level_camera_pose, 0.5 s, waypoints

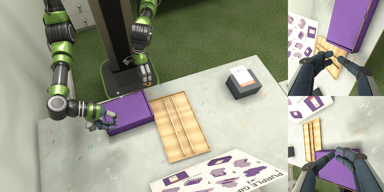R -196 821 307, 49 86 -13, -85 44 -28, 0, tips 0 -11 145, 12 8 147, -12 6 147. L -59 838 524, 15 69 -70, -40 70 60, 10, tips 0 12 143, 12 -15 145, -12 -15 145. Base. Camera 974, -7 88 47, 100 8 0
R451705327549586487415544472000t500500500i500500500m500500500 L485710381515569430460570560010t500500500i500500500m500500500 B500500500

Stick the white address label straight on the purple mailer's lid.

R433710335563577503426562475000t500508498i500492498m500494498 L518706393521562424468577555020t500507502i500497502m500497502
